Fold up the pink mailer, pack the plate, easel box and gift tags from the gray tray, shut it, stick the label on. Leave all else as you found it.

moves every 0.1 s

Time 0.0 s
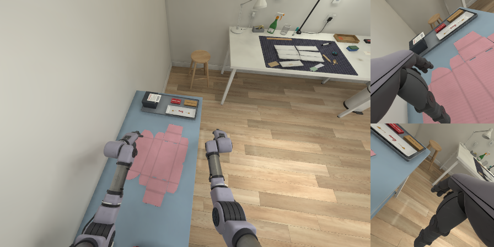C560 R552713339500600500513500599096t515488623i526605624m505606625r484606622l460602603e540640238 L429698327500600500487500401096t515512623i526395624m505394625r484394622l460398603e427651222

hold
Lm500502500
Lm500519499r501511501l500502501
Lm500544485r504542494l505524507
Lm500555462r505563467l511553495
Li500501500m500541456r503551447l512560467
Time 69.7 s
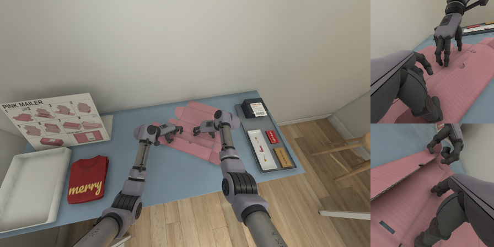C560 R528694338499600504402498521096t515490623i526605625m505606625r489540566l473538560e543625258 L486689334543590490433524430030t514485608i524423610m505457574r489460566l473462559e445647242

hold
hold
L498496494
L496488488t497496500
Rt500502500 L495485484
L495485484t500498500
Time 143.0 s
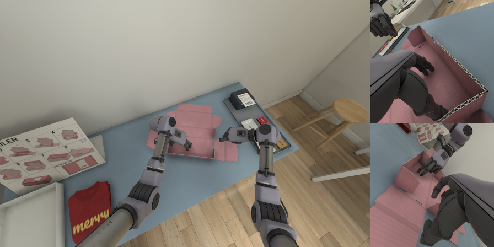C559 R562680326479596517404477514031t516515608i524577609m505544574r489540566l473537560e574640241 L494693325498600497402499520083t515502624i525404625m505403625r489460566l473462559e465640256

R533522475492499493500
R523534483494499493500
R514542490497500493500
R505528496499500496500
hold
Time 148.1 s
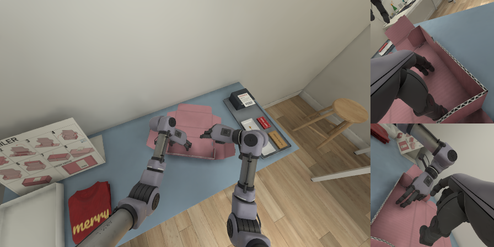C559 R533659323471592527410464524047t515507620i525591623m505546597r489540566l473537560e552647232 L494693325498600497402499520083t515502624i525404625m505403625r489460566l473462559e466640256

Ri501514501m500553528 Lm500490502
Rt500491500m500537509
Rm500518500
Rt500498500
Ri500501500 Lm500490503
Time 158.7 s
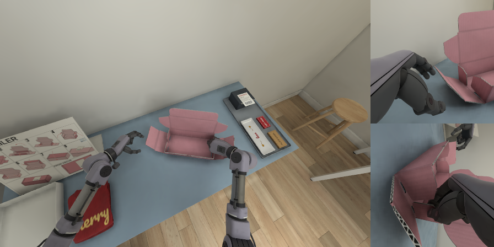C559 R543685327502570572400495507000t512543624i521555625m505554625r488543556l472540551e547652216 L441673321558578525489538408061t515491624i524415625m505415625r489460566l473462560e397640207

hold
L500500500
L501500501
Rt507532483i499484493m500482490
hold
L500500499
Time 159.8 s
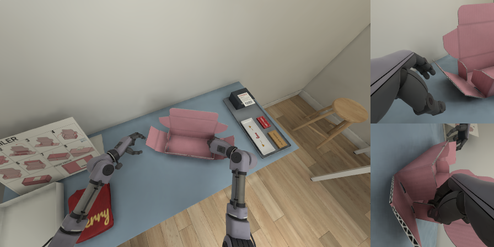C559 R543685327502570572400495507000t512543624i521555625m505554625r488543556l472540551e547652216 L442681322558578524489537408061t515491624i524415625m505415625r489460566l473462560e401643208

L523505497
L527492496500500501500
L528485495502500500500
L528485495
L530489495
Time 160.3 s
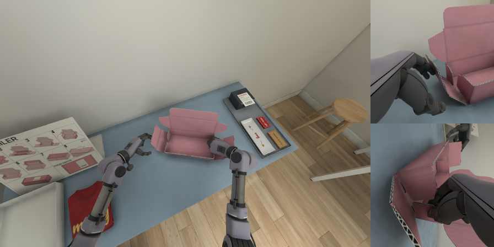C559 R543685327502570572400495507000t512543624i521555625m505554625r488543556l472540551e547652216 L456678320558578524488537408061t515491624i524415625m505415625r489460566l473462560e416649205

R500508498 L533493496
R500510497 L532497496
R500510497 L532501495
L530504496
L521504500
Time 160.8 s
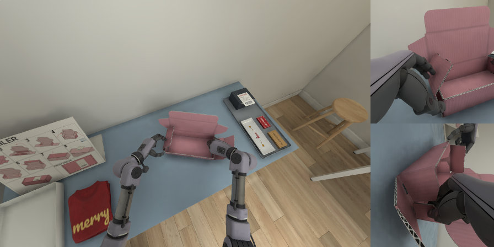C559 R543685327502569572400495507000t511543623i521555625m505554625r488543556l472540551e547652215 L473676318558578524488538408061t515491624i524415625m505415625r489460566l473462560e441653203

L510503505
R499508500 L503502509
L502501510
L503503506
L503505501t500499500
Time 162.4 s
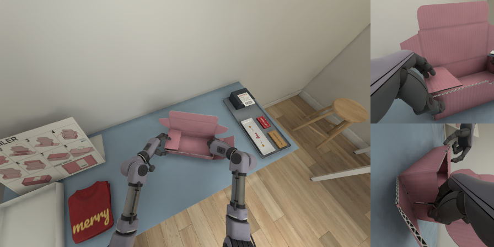C559 R543686327502569572400495507000t511543624i521555625m505554625r488543556l472540551e547652215 L477679321558577527489540409061t515490624i524417625m505412624r489460566l473462560e445654205

hold
L501511499t501500500
Lt500494500i500503500m500503501
Lt501485499i499507500m500507501r500500497l500500498
L501511498t501477497i499511499m500510500
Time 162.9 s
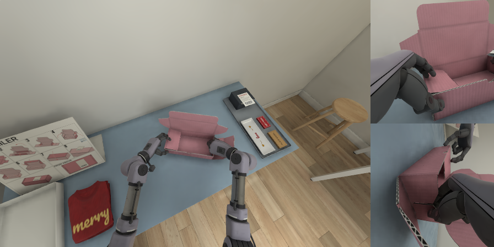C559 R543686327502569572400495507000t511543623i521555625m505554625r488543556l472540551e547652215 L477680321558577527488541409054t515486624i523421625m505412624r489460565l473462559e445654205

L501510499t501483498i500507500m500510501r500500497l500500497
Lt501488498i500505499m500511500r500500497
Lt500492499i500499500m500510501r500500497l500500498
Lt500495500i500498500m500508501r500500497l500500498
Lt500497500i500496501r500500497l500500498
Rt505524489i499487495m500486493 Lt500498500m500506502r500499498l500499498
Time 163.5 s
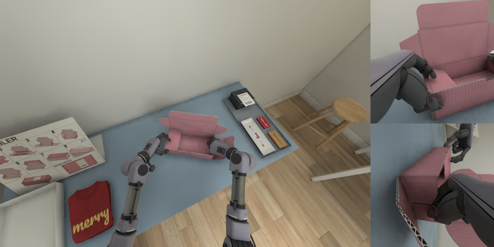C559 R543686327502569572400495507000t511543624i521555625m505554625r488543556l472540551e547652215 L477680321558577527488541409051t515484624i523424625m505412623r489460559l473462554e445654206

Rt502509497i500496499m500495498 Lt500499500i500498500r500499500l500499499
Rt500499500i500501500m500500501 Lt500499500i500498500m500505502r500499502l500499501
Rm500501500 Lt500499500r500500503l500500502
Rt501500500i500501500 Lt500499500r500501503l500500502
Rt501500500i500501500m500501499 Lr500501503l500501502
Rt501498500i500503500m500503500
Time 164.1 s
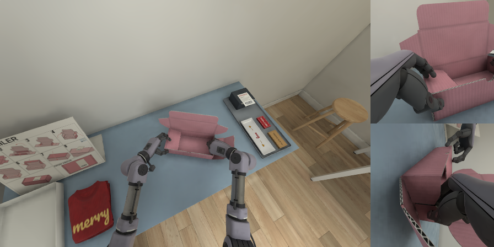C559 R543687327501570571400495507002t511540624i521557626m505556625r488543556l472540551e547652215 L477680321558577527488541409053t515485624i523422625m505413624r489460562l473462556e445654206

Rt502492500i501506500m500507500r500499503l500499502 Lt500499500r500500502l500500502
Rt503488500i501509500m500510500r500499505l500499504 Li500499500
Rm500507500r500499505l500499505 Ll500500501
Ri500503500m500503500r500499505l500499505
Rt501498500r500499505l500499504 Lt499500500
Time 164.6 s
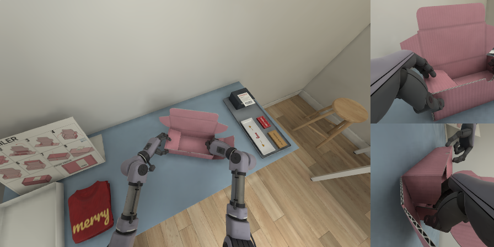C559 R543687327501570571400495507023t514529624i522566626m505566625r488542562l473539556e547652216 L477680321558577527488541409053t515486624i523422625m505413624r489460564l473462558e445654206

R500497499r500498504l500499503 Lm500504502
R500480497l500499502 Lr500500501
R501464494 Lt500499500
R501466493496500502500l500500501
R501476493491500503500
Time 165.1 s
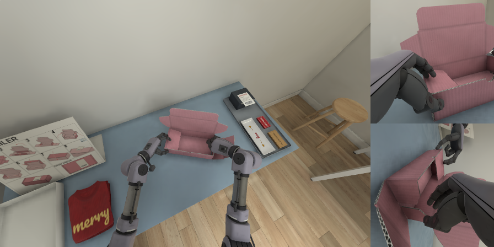C559 R543676324501572570400494507023t515528624i522566626m505566625r489540566l473537559e546652216 L477680321558577527488541409054t515486624i523421625m505413624r489460565l473462558e445654206

R501482494487500504500
R501487494485499505500
R501488494484499505500
R501488494484499505500
R501488494484499505500
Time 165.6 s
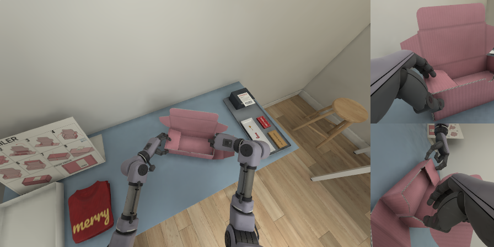C559 R543668320493588548401488509023t515528624i522566626m505566625r489540566l473538560e550650225 L477680321558577527488541409054t515486624i523421625m505413624r489460565l473462558e445654206

R502489494484499504500
R501489494484499504500
R501490494485499504500
R501493496490500503500
hold
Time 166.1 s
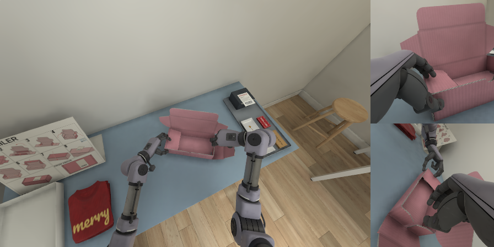C559 R544663316487596523402484511023t515528624i522566626m505566625r489540566l473538560e556647233 L477680321558577527488541409053t515486624i523421625m505413624r489460565l473462558e445654206

hold
hold
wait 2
R500501501
R499501502
R499500502
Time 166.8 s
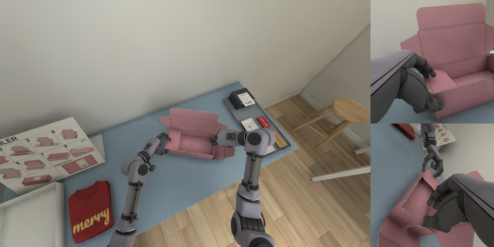C559 R543663317486596523402483511023t515528624i522566626m505566625r489540566l473538560e555647234 L477680321558577527488541409054t515486624i523421625m505413624r489460565l473462558e445654206

hold
hold
R519499500498499503500t500498500i500502500m500502500
R538499501496499506500t500495500i501505500m500505500
R548499501495499507500t500492500i501508500m500508500 Lm500504501
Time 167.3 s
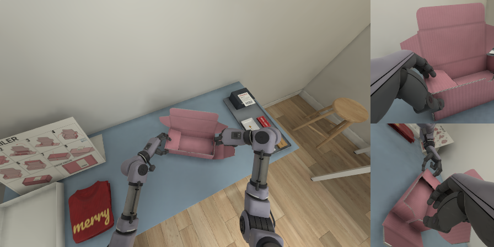C559 R551663317482596520403480511027t515526624i522568626m505568625r489540566l473538560e567645234 L477680321558577527488541409053t515486625i523421625m505413624r489460565l473462558e445654206

R546502500495499508500t500490500i501510500m500510500
R543506499497499508500t500489500i501511500m500511500
R544511497500499507500t500490500i501510500m500510500
R543515495502499507500m500506500
R538516494502500507500
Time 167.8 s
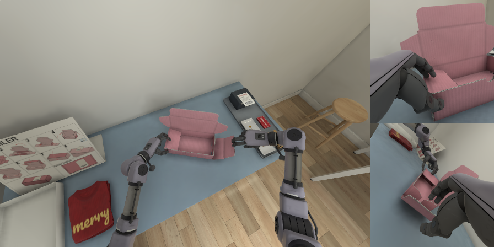C559 R575667316468593516406466510056t514512624i524583626m505583625r489540566l473538560e591637233 L477680321558577527488541409054t515486624i523421625m505413624r489460565l473462558e445654206

R523510496
hold
R500501500
hold
R500503499500500500500
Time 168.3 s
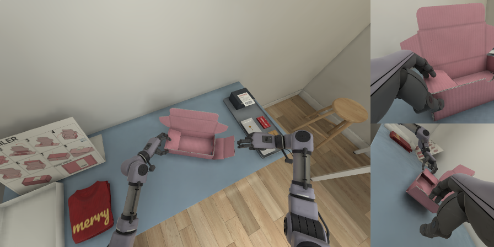C559 R580670315465592517408463510058t514511624i524583626m505583625r489540566l473538560e595635232 L477680321558577527488541409054t515486624i523421625m505412624r489460565l473462558e445654206

R501519499501499502500
R500534499501499504500
R490529500500500504500
R481516502500500503500
R476500503501500503500
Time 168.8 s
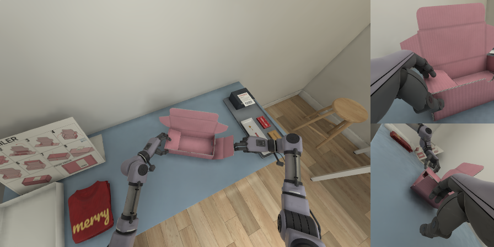C559 R576681316459590517410457508058t514511624i524583626m505583625r489540566l473538560e591637235 L477680321558577527488541409054t515486624i523421625m505412624r489460565l473462558e445654206

R475488504501500504500
R473485504501499505500
R471489504501499506500 L501511498
R470494504501499508500 L500515497
R470497505501499509500 L499518496
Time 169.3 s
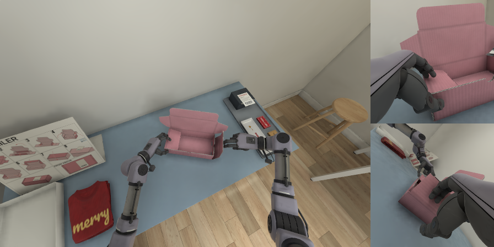C559 R562676318451585518414449507058t514511624i524583626m505583625r489540566l473538560e584640234 L477680321558576527488541409054t515486624i523421625m505412623r489460565l473462558e445654206

R469501505501499511500 L499519496
R469504505502498511500
R469507504501498510500 L499517497
R472507503501499508500 Lt500503500i500496500
R476506501500500504500
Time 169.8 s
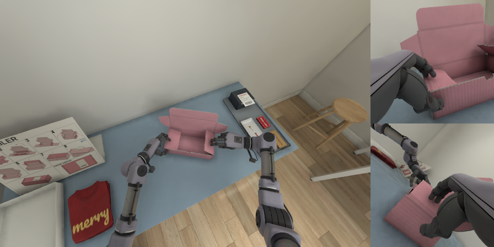C559 R544677321434573519426433503057t514511624i524582625m505583625r489540566l473538560e575641238 L477681321559576529488543410056t515486624i523421625m505408623r489460565l473462558e444654205

R480506499498501499500 Lt500504500m500509503r500500501l500500501
R485506499498501492500 Lm500511503
R490505500498501487500i500501500 Li500499500m500513503
R493504500497502485500t501500500 Lm500514503
R493504500497502484500 Lm500516503
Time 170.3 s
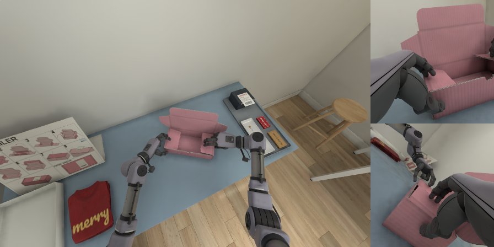C559 R537679321447583517417445507060t514509624i524584625m505583625r489540566l473538560e567644237 L477681321559576529489543411061t515489625i524417625m505410624r489460566l473462559e444654205

R494506500498502484500 L500517496493500501500m500516503
R494506500498502484500t501502501 Lm500518503
R495506499497501485500 Lm500518502
R495506500497501485500 Lm500519501
R497504500498501490500 Lm500519500
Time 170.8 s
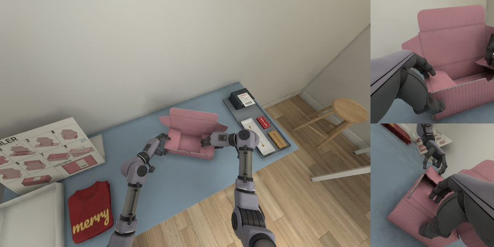C559 R536682322470594515406469511061t515508625i524584625m505583625r489540566l473538560e555645237 L477680321559575530489544411060t515490625i524417625m505412626r489460566l473462559e444654205

Rt500508500i500496500m500496500r500500499l500500499 Lm500520500
R500502498r500501498l500500498 Lm500520499
Rl500500497 Lm500521499
Rt500507499i500498500m500499500r500501498 Lm500522499
Rr500500498 Lm500522498
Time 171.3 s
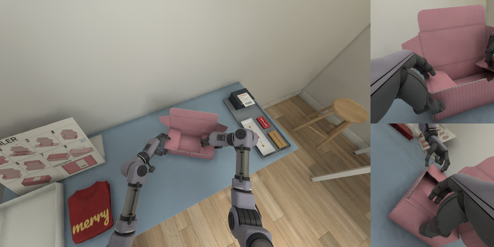C559 R536683322476596514404475512057t515510625i524582625m505581625r489541563l473538557e553645237 L477680322559575530489544411059t515490625i524417625m505413626r489460566l473462559e444654205

R499503498500501497500 Lm500522498
R499505498499502494500 Lm500523498
R499506498499502492500t500508500i500496500m500496500 Lm500523498
R500506499499501492500 Lm500524497
R500506498498501493500t500507500i500496500m500496500r500500501
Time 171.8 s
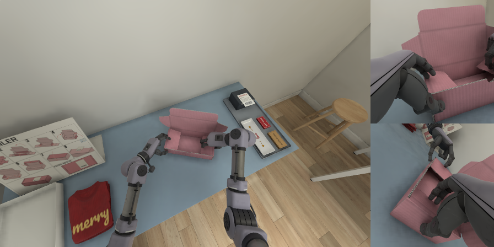C559 R536684322487598513402485514052t515513624i523580626m505579625r489541562l473538557e549645238 L477680322559575530489544411059t515490625i524417625m505414626r489460566l473462559e444654205

R500506498498501493500t500508499i500496499m500496499 Lm500525497
R499506498499500492500t500508499i500495499m500495499
R500506498499500492500t500509499 Lm500525497
R500507498498501493500t500510499i500496500m500495499r500500499
R500507497498501493500t500511499i500496500m500495499l500501499 Lm500526496
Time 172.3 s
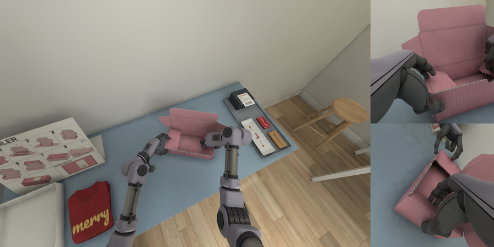C559 R537687322500599511401499516043t515517624i523575625m505575624r489541563l473538557e543643239 L477680322559575530489544411059t515490625i524417625m505414625r489460566l473462559e444654205

R500505497499501495500t501511499i500495500m500495499
R501503497t501512499i500495500m500494500r500500499 Lm500526496
Rt501514498i500494499m500494499 Lm500527496
R501503496t501515498i500494499m500494499r500501499l500500499
R501503496t501516497i500493499m500493498r500501499
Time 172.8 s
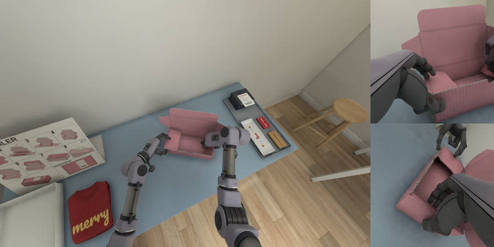C559 R538687322505599510401503517034t515521624i523571625m505570624r489541561l473539556e541643239 L477680322559575530489544411058t515490625i524417625m505415625r489460566l473462559e444654205

R501503496t501517496
R501503497t501517496i500494499m500493498r500500499l500500499
R500502497t502518496i500494499m500494499
R500502497t502518496i500493499m500494499r500500499
R500502496t502519495i500493499m500494499
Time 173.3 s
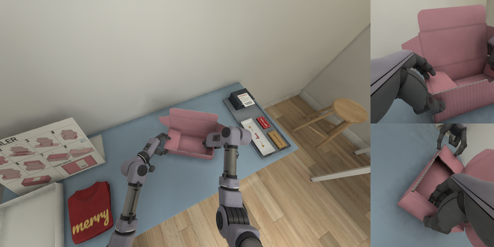C559 R539687322505599510401504517021t515528623i522564624m505563623r488541560l473539554e542643239 L477680322559575530489544411058t515490625i524417625m505415625r489460566l473462559e444654205

Rt502520494i500492498m500493498r500500499 Lm500527495
R499502497500499502500t502520494i500492498m500492498l500501499
R500502497t502522493i500491497m500491497
R501502496500500502500t502523492i499491497r500501499
R501502496500500502500t502525491i499489497m500489496l500500499
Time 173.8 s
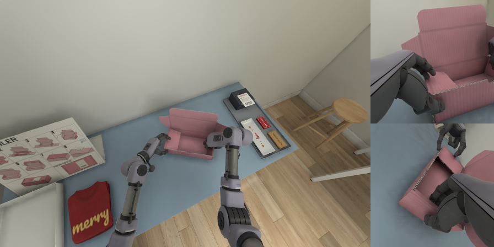C559 R540687322503599511401501516017t514531623i522562624m505562624r488542559l472540553e544644238 L477680322559575530489544411058t515490625i524417625m505416625r489460566l473462559e444654205

R502502496t503525491r500501499
R502502496500499502500t503526490i499488496m500488495r500500499 L500520491
R502502496
R502502496499500501500t503526489i499486495m500486493r500500499
hold
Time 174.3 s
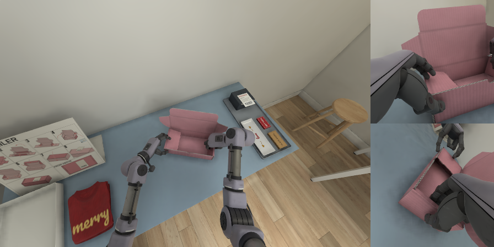C559 R541687321500599511401498516015t514533623i522563625m505562625r488542557l472539552e546644238 L477680322559575530489544411058t515490625i524417625m505416625r489460566l473462559e444654205

Rt503528489i499485495m500485493l500501499
hold
hold
hold
hold
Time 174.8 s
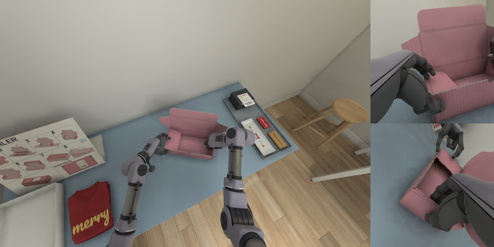C559 R541687321500599511401498516013t514534623i522562625m505562624r488542557l472540551e547644238 L477680322559575530489544411058t515490625i524417625m505416625r489460566l473462559e444654205

R500502497500500500500t503527488i499485494m500485493r500501499l500500499
hold
Rt504529487i499485494m500484493
Rt504526488i499489496m500488495
hold
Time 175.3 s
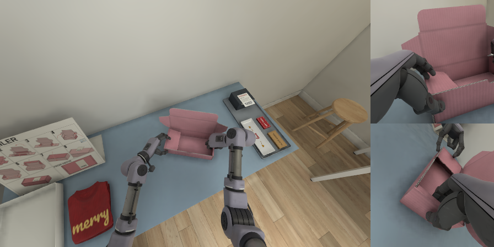C559 R541687321500599511401498516004t514537622i521556623m505556623r488543556l472540550e547644238 L477680322559575530489544411058t515490625i524417625m505416625r489460566l473462559e444654205

R495501498500500499500t502514495i500495498m500494497
R491500498499500496500t500500499i500500499m500500499
R489500499499500496500t500500499i500501500m500501500
Rt500501499i500502500m500502500
Ri500503501m500503501
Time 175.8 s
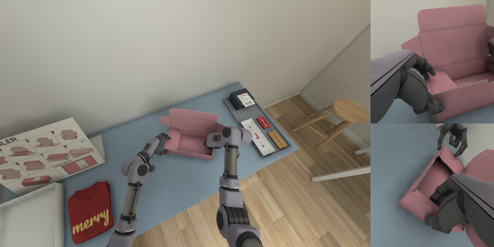C559 R540687321505599510401503516013t513529623i521557623m505557623r488543556l472540550e543643239 L477680322559575530489544411058t515490624i524417625m505416625r489460566l473462559e444654205

R497501498500500500500t500506499 Lt500499500
Rt500504498i500504500m500504500
Ri500503500
Rt502500501i500502502m500500502r501497510l501497509
R499500497500500501500t502498501i500502502m500500502
